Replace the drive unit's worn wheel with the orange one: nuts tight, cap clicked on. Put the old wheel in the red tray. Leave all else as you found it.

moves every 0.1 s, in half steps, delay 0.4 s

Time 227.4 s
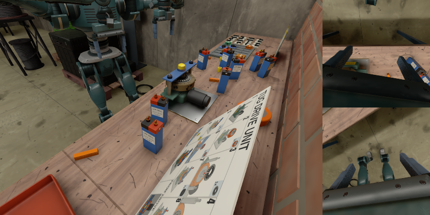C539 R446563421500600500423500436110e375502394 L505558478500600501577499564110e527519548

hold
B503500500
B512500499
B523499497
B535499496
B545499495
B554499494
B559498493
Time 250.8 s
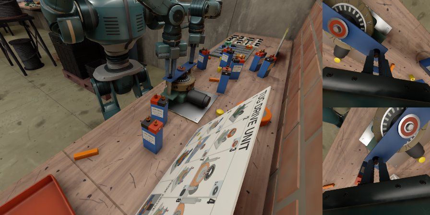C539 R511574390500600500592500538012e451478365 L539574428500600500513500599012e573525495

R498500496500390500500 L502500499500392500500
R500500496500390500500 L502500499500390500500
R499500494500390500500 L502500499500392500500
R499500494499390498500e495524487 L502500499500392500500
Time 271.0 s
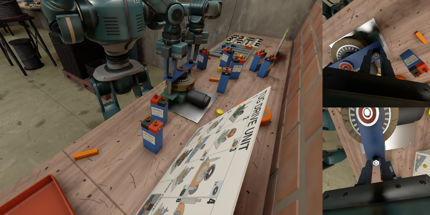C539 R511573390500600500584500446021e452474371 L539573428500600500598500521021e573526495

R500500500500454500500 L501500502500454500500
R500500500500414500500 L501500502500414500500e500494500
R499500498499396498500 L500500500500396500500
R499500498499394498500 L500500500500392500500
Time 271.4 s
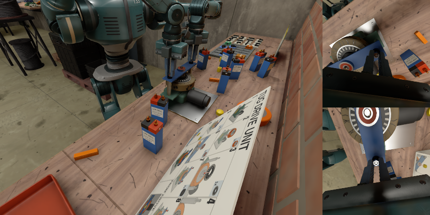C539 R511573390500600500585500447014e452474371 L539573428500600500598500522012e573526495

R499500498499394498500 L500500500500392500500
R499500498500394500500 L500500500500392500500
R499500498500394500500e499520482 L500500500500392500500e499494503
R498500496499394498500e496526475 L500500500498392501500
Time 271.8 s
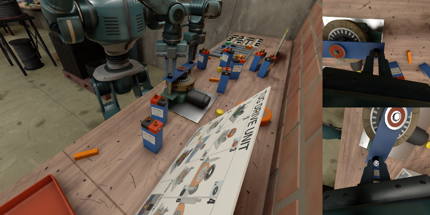C539 R511573390500600500600500507013e451478365 L539573428501600500566500575012e573525495

R498500496499392498500 L500500500498390501500
R498500496500392500500 L500500500500392500500
R500500496500392500500 L500500500500390500500
R499500494499394498500 L500500500500392500500
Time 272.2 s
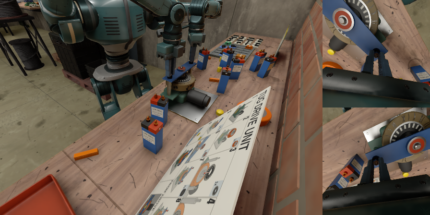C539 R511573390500600500564500576013e450484359 L539573428501600500492500600012e573525495

R499500494499394498500 L500500500500392500500
R499500494497394499500e499520489 L502500499500392500500e499494503
R499500494497392499500 L502500499498390501500
R499500494497392499500 L502500499498390501500
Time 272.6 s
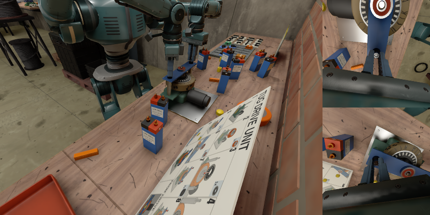C539 R511573390500600501489499599012e450491353 L539573428501600500421501562012e573525495

R499500494497394499500 L502500499500392500500
R499500494497392499500 L502500499500390500500
R499500494498394501500e502516495 L502500499500392500500
R498500492498392501500 L502500499500390500500
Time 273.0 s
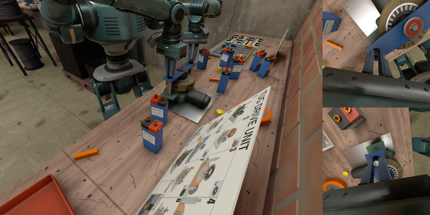C539 R511573391500600501421500561012e449497350 L539573428500600500401500486012e573524495

R500500491497392499500e500510496 L502500499500390500500e499494503
R500500491497392499500e499514494 L500498500501398502500
R500502491497394499500e499518494 L500496500500438500500
R500502491497394499500e499518494 L502494499500476500500
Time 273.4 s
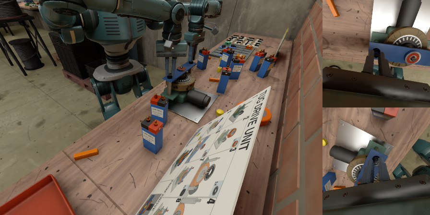C539 R511573391500600501401500485012e449502348 L539573428501600500442500418012e573525495

R500502491497394499500e500516496 L502492499
R498500492497400499500e497512495 L502492499
R498498492497438499500
R498494492498478501500 L499498498
